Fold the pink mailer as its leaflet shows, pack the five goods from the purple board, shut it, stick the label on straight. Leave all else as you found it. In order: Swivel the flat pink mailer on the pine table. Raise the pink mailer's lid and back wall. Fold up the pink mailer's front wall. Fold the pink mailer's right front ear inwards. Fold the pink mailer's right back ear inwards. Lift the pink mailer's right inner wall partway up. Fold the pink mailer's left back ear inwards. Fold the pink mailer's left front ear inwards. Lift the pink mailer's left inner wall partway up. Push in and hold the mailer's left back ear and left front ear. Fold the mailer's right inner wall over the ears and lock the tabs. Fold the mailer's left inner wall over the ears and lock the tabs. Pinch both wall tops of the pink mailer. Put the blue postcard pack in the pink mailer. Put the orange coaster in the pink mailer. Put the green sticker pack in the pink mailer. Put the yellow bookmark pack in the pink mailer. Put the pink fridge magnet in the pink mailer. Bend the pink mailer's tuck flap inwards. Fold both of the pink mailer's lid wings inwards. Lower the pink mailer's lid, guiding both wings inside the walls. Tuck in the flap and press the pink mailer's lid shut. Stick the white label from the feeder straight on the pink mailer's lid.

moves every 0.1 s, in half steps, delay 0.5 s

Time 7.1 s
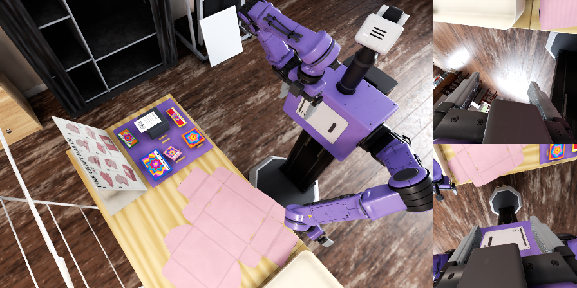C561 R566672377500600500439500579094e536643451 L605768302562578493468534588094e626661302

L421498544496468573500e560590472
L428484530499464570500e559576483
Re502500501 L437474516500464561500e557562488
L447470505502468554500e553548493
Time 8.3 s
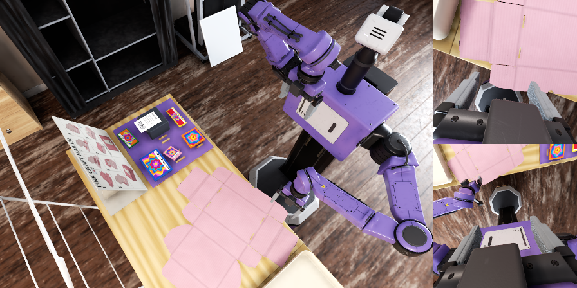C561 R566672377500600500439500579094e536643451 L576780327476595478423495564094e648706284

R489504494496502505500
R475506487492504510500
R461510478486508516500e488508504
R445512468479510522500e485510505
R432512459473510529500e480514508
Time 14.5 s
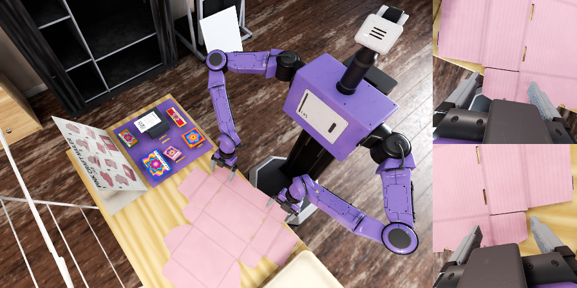C561 R512798373487594468418508556094e506711466 L574798327473594478422492561094e645716285

R509498499
R521500507501504496500 L504498508503504499500
R535500521505508493500 L514498513508506496500
R553500536508512488500e503504516 L525500519511512493500
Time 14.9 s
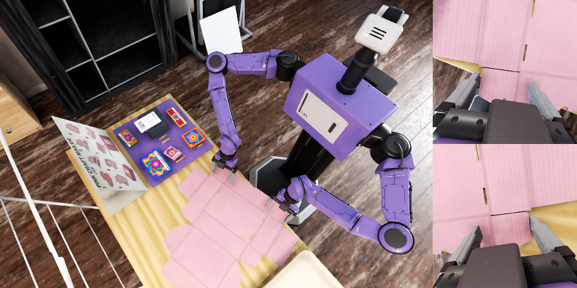C561 R513800372487594467418508556094e506712464 L573800328472594478422492561094e643717286

R567500545511514487500 L532500524515514493500
R575500552512516485500 L538500526516516491500
R577502552514516484500 L539500528517516489500
R578502550512518483500 L537502528515518488500
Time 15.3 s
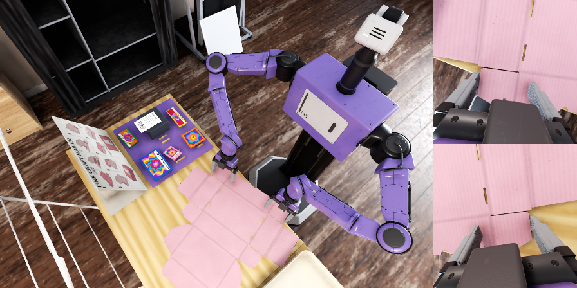C561 R514800372486594468418507557094e506712464 L573800328473594477422493562094e643717286

R576502550512518483500e503506510 L537502528515518488500e524498498
R578502550512518483500e504508512 L535500527515518488500e524500498
R576502548512516483500 L534500529515516488500
R566500542510514484500 L529500525514514490500
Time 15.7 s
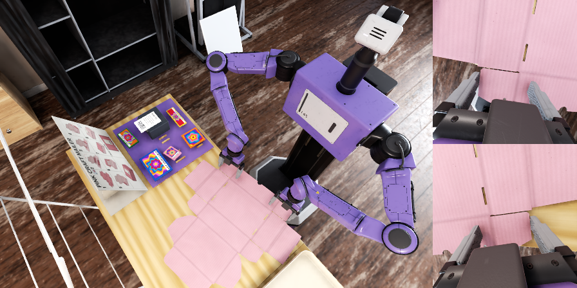C561 R523801380489596476424507564094e507713466 L579801331477596486426493567094e647716285

R551500530507510487500 L522500522512510491500
R533500516
R517500506 L503498510
hold
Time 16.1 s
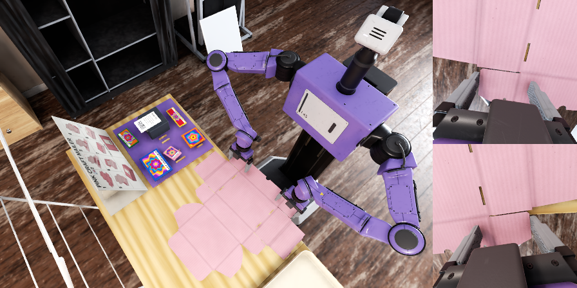C561 R535801389495599485432508573094e507713468 L586801335484599495433493574094e651715284

hold
hold
R502496501 L502498501
R499492504 L503492497
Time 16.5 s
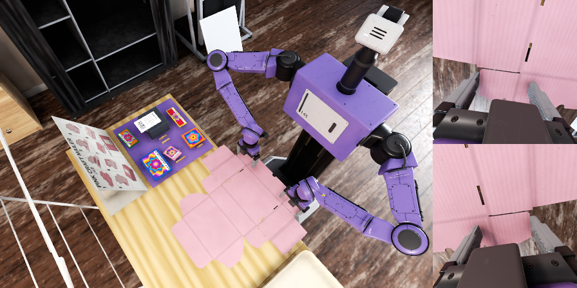C561 R544801396500600490437508578094e507713469 L590801338490600502438493578094e652715284

R495474507 L506474494
R489458507497500497472 L507456492502504501500
R472456495489500494500 L505448485499522502500
R450464478478498490500 L500452475497544503500
R424470463464496483500e529492576 L495464454496568505500e547480504
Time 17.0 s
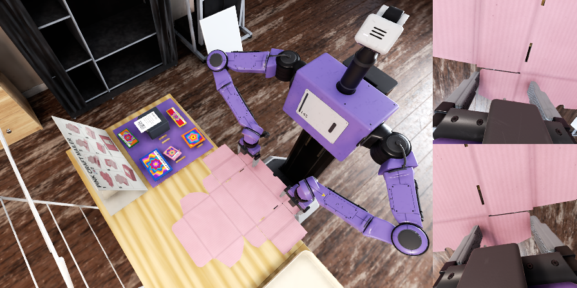C561 R545801396501600491438508578094e507713469 L591801338491600502438493578094e652714284

R403468451454494480500e534498578 L488476432494586504500e550484503
R391464447448494478500e531498564 L487488417494596504500e549492506
R386462443447494477500 L486496413494602506500
R384462443445494476500 L487506411494602506500
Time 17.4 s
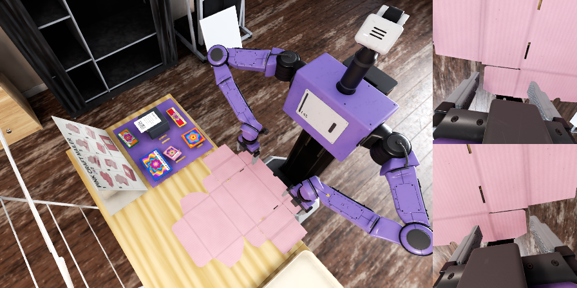C561 R543795397503599488438511577094e508710474 L592795337490599503441491580094e657711284

R383462440444494478500 L489512411494602506500
R381464439444494478500 L489524416494600506500
R384464438444494478500e486542461 L491534423494598506500
R386468437445494476500e484558443 L495538443494580506500
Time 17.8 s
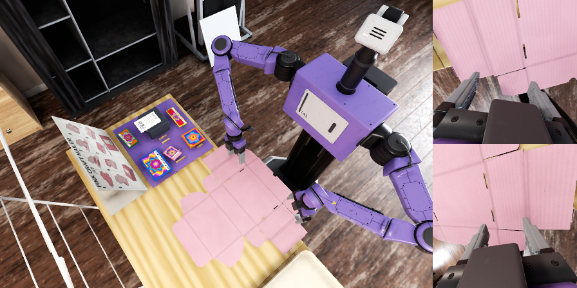C561 R528790389515593465438536570066e513709487 L590790327489599506485493599094e665708285

R390470432445494476500e484572424 L499538466496558505500
R394476429445494476500e484576399 L501534485497532503500
R401482427447494477500e489578373 L502532494
R421490434455496482500 L501526498
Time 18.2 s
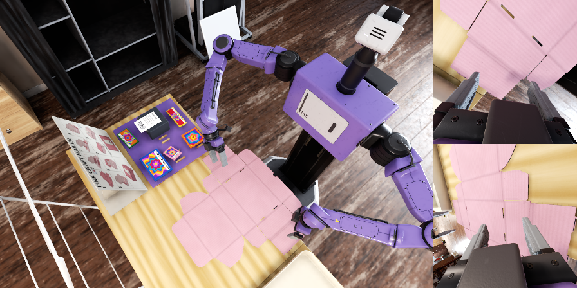C561 R508783379529573439443565550066e514710487 L588792311490599509546496589094e669707285

R446498447467498486500 L500520500
R475502468482500492500 L500510500495500507500
L502504501488500515500
R499502496498500499500 L502500501481500523500
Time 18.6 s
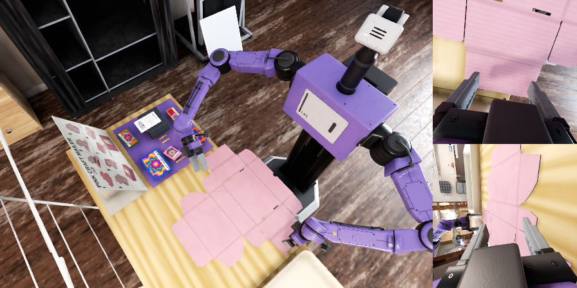C561 R488778368541545421452585523066e511721475 L588799303491599511577500564094e668708285

L502498501477500528500
L502498501477500528500
R501500496 L500498500481500525500
L500500500487500519500
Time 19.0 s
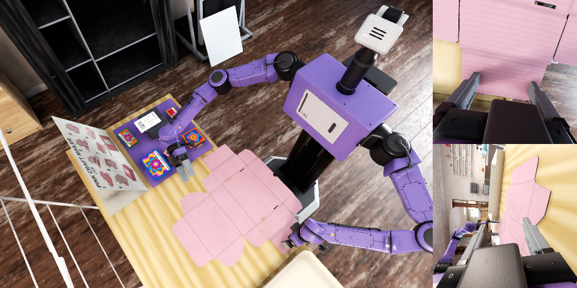C561 R476776358546522414460592502066e511731455 L588802303490599510578501563094e667709285

L500500500491500514500
L500502500495500509500
hold
hold
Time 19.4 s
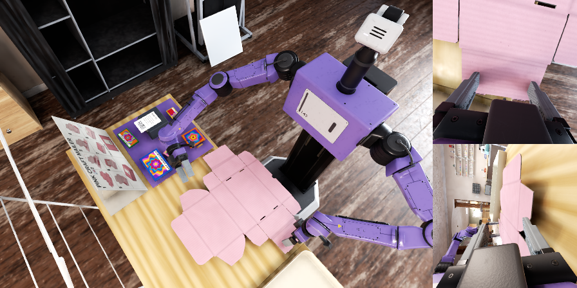C561 R476776358546521414460592502066e511731454 L588801303475597497576521561094e674709287

hold
R505508487501500496500
R512514470504500495500
R524518449504500495500
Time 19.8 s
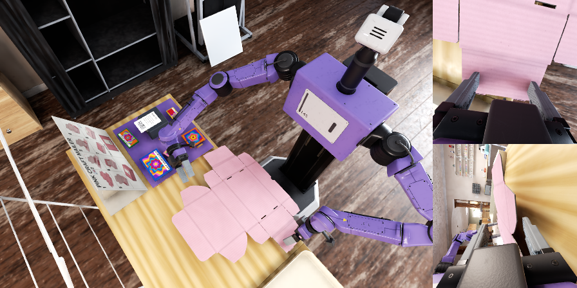C561 R476776358546521414460592502066e511731454 L588800304466594491574532559094e678710288

R531518437
R533516437
R527514446500500500462
R516508465
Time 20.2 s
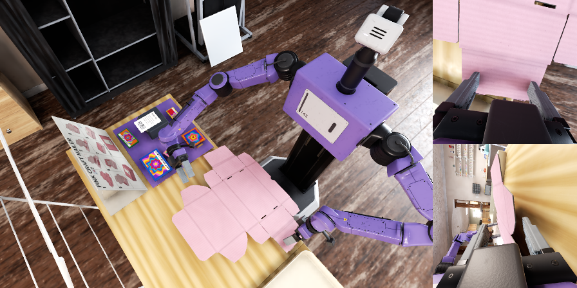C561 R477777357546521414461592502066e511731453 L588800304466594490574533559094e678710288

hold
hold
R500500500500500500472
hold
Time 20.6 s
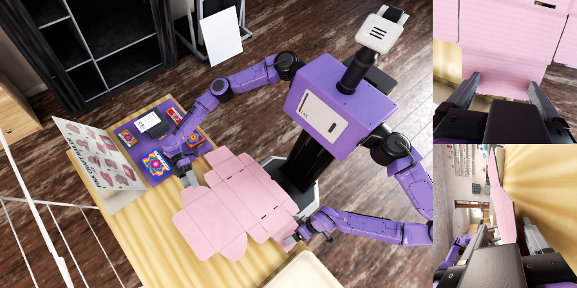C561 R482780347547521414463593503064e512733446 L588800304466594491574533559094e678710288

hold
hold
hold
hold
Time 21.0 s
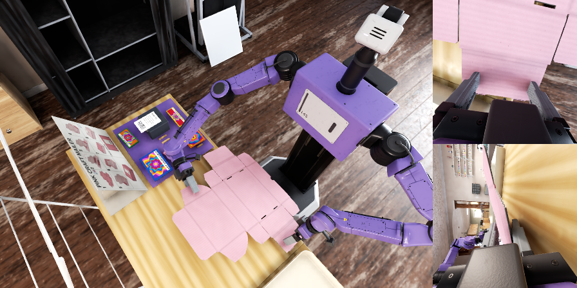C561 R484781343547521414463593503014e513734443 L588800304466594490574533559094e678710288

L499504497501500498500
R498504499498500506500 L499508497507500492500
R498506499494500511500 L497512497514498484500
R500506500488500515500 L498514495519498477500e465506490
R503502503485500520500 L497516497522500474500
R510496508481500525500 L499516497522500474500
R515486512477502530500 L499516497519500477500
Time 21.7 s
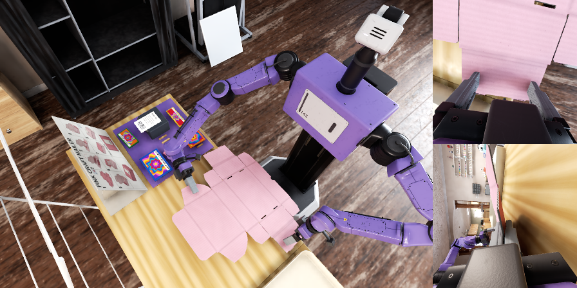C561 R484781344547521414463593503007e513734443 L588800304466594491574533559094e678710288

R522474516474502533500e503510571 L499514497512498483500
R530460523468500537500 L499512497508498490500
R542448532459498545500
R556438541450494552500
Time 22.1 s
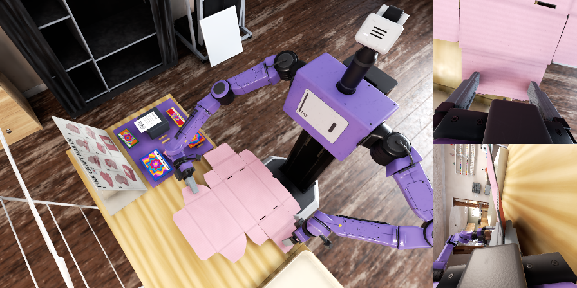C561 R484781344545520413456590497007e513735444 L588801303479598500577517561094e673710286

R566440548443488554500
R573448553440478555500
R574460555440472555500
R578472557442468558500
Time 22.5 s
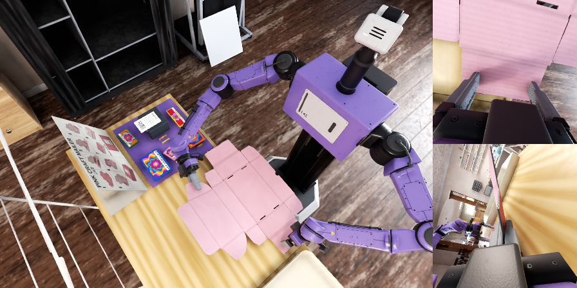C561 R487778347541515410439578485007e513736456 L588802304491599510579501562094e667710285

R581484560445468559500e517516523
R583496561448466562500e515512522
R584510561452466566500e514506522
R583522559455466569500e509500522
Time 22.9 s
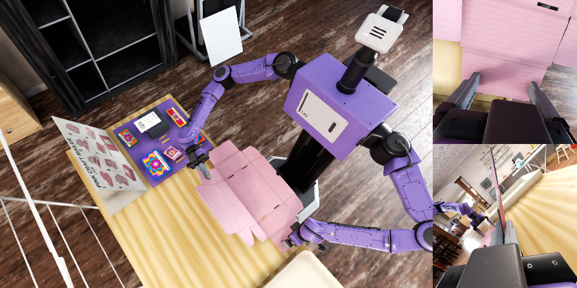C561 R498767355544499410420546461007e516737470 L588802304491599510579501561094e666710285

R580534556458468570500e510496527
R577546552462472573500
R573560551462478572500e508482537
R566572548461484569500e513482543
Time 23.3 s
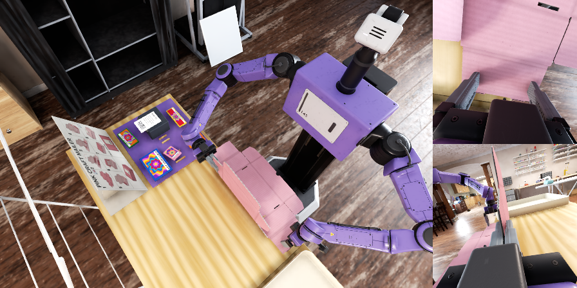C561 R511763366561489422421499438007e519740476 L588802304491599510579500562094e666710285

R548566538466492554500
R531552526475496540500
R513528511489498519500
R498508499504498501500
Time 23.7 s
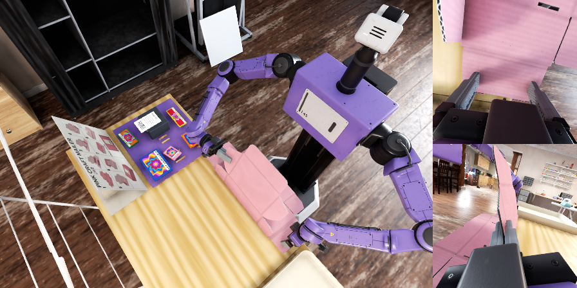C561 R525766377577499436444451433007e521739481 L588802303492599510578500562094e666710285

R480482485520498479500
R461460472533500459500
R440446454542506441500
R426442445544516429500
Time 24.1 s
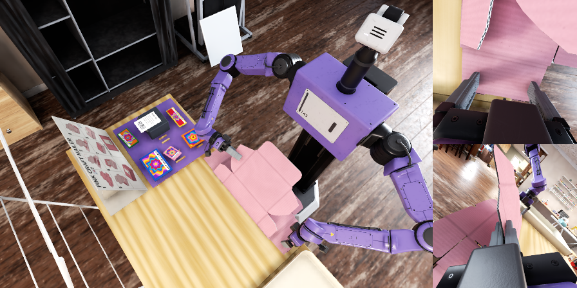C561 R535777384578513439470422445007e524737488 L588802303491599510578500563094e666710285

R419450436546524423500e486512455
R413462434549530422500e492512463
R410476430552532425500
R412490431552534431500
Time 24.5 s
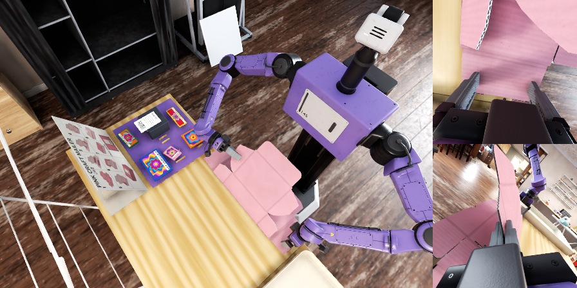C561 R533774383579511440464428440007e522737486 L588802303491599511578500563094e666710285

R419502436549532439500
R431512444546528448522
R444516455540522459500
R457516466531516471500
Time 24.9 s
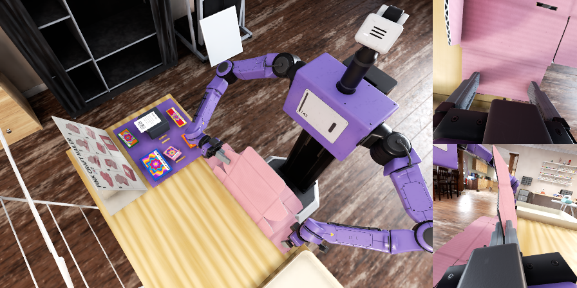C561 R520765373573493432433470432007e519738477 L588802303491599511578500563094e666710285

R474512478519510481500
hold
hold
hold
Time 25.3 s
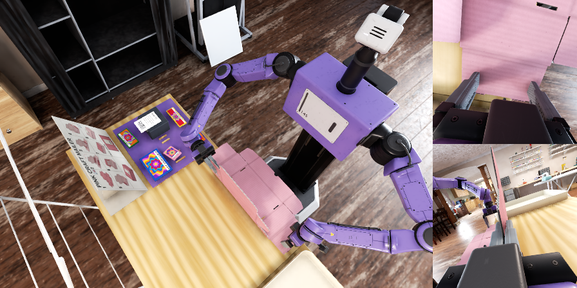C561 R506764362556490417420519444018e517738473 L588802303491599510578500563094e666710285

hold
hold
hold
hold
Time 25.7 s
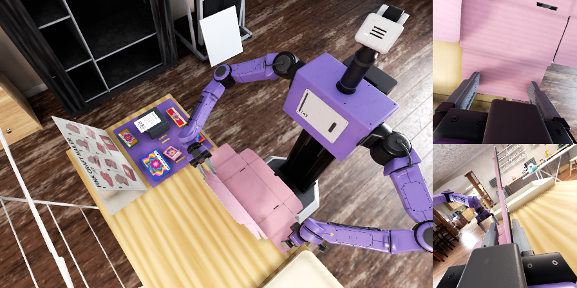C561 R500766357548495413420537453029e516737470 L588802303491599511578500563094e666710285

hold
hold
R499502496
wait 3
R492500510
R484502528 L501506498
R463504563 L501494498
R459506594501500498500 L500478500500496500500
R496508613504496489500e516480569 L488458511500480500500
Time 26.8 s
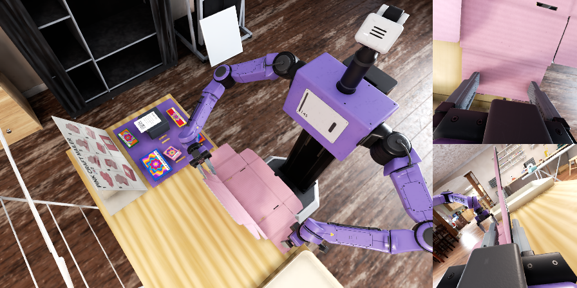C561 R500766357548495413420537454029e516737470 L588802303491599511578500563094e666710285

R555512615509490475471e525476585 L473444529499458497500
R606518603513482462500e530474585 L447444556498432495500
R628524587517480453500e528472571 L425454575499414491500
R637530575518476447500e527478556 L407468590500404489500
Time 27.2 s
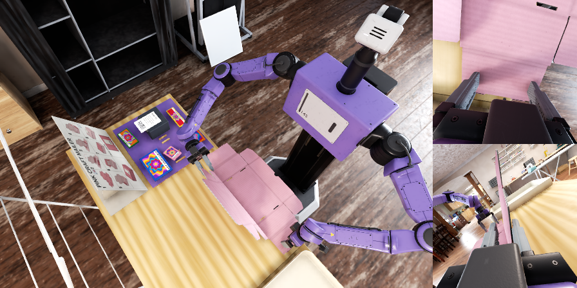C561 R496766364548495412420537454029e516736473 L588802303491599511578500563094e666710285

R641534568522476444500e525484545 L399482594501400490500
R643536563522476444500 L398496598499398491500e344492522
R646538560520476443500 L400506598499398491500e344500539
R648542556519476445500 L404522598499400491500e347506555
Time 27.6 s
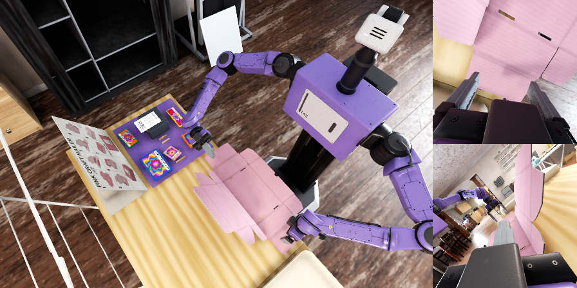C561 R506768383552493415429552452000e520731486 L582792309491599507557499582094e664707284

R645550553519476445500 L411536590500404494500e363514564
R640562547519476445500 L433548565499420496500e400518556
R634574541519476445500 L459548539501440496500e439526540
R613594527521476446500 L481542517501466498500
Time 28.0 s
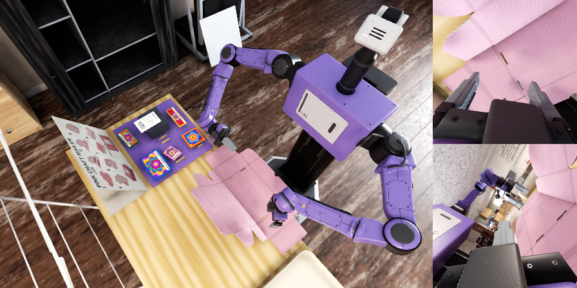C561 R530774395559485421457577453000e524728496 L564790326494600502499498600094e639705285

R590612510520478450500 L497538503
R552612491514484465500 L501534498
R519596471 L501532498
R481564447 L498520499
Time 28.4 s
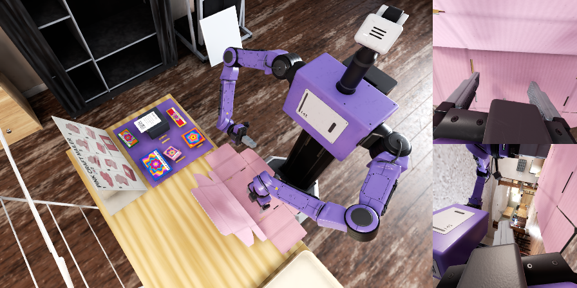C561 R555784404563473427492591460000e528732497 L549796340499600499447500585094e614707295

R458538432
R458516445
L501516498
hold
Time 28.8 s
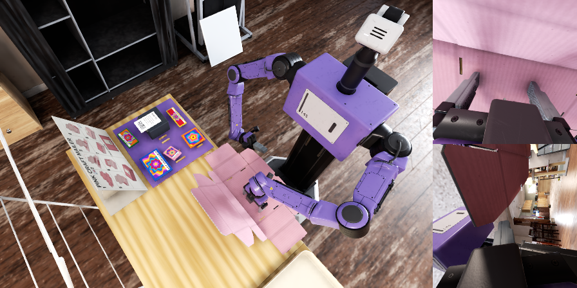C561 R569802406562463431522593470000e533749488 L548802341500600500439500579093e610710298

hold
hold
hold
hold
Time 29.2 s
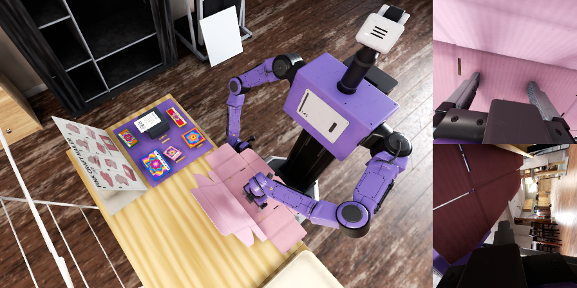C561 R564809396563463432523593470000e535757476 L548802341500600500439500579093e610711298

R496500499
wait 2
R491484490501510496500e502494520
R485468482504520495500e499484538
R487454483511532493500e499466563
R491450490520540498500e497448582
R491446495534548506500
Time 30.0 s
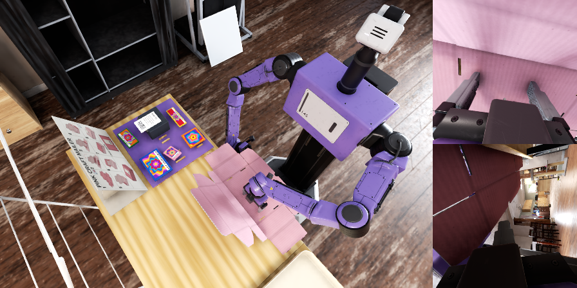C561 R563809396563463431522593471000e535757475 L548802341500600500439500579093e610711298

R486440493547552518500
R476438485558540535500
R469440479563522545500
R466450475557500543500
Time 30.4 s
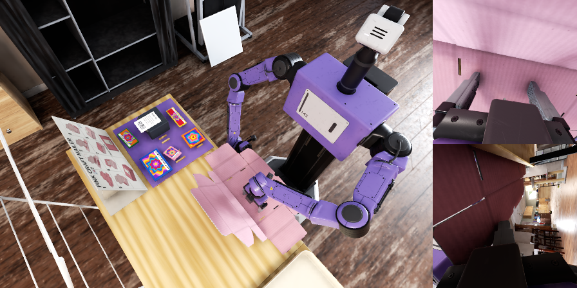C561 R562804394555464425522593471000e535754481 L548802341500600500439500579093e610711298

R467462474546486533500
R465472473538480524500
R456480468526486517500
R447486463
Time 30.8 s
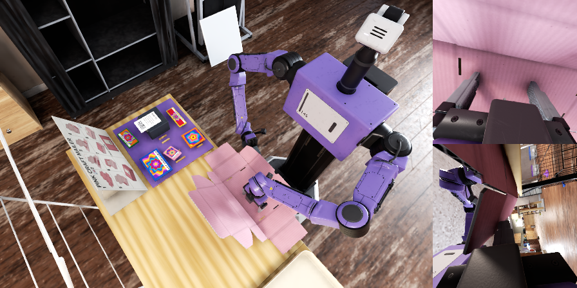C561 R560795392531491405507599492000e533737499 L548802341500600500438500579093e610710298

R446498460502502505500
R447508463502506505500
R454516467506508508500
R462518474509506510500
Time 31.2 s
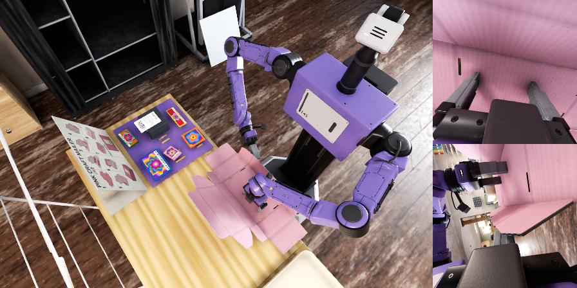C561 R555788388533528410484596524000e527721503 L548802341500600500438500579093e610711298

R476514483
R487504493502502501500
R504494506495500496500
R521486518490496492500
